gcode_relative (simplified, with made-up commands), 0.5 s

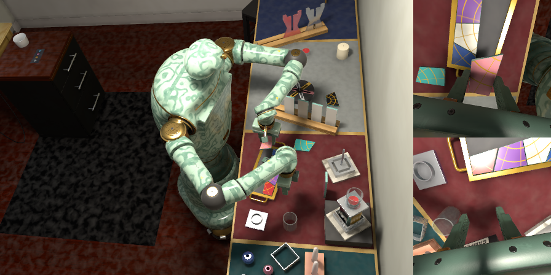R 522 -198 126, 0 1 -100, -12 99 1, 49. L 369 -11 115, -1 1 -100, -100 -7 1, 43. Base. Camera 801 -943 1635, -37 46 -81, 89 43 -17

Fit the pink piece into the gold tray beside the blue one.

T2 G91 G1 X-3.3 Y-9.9 Z-58.4 A0.0 B0.0 C-0.5 S37.3
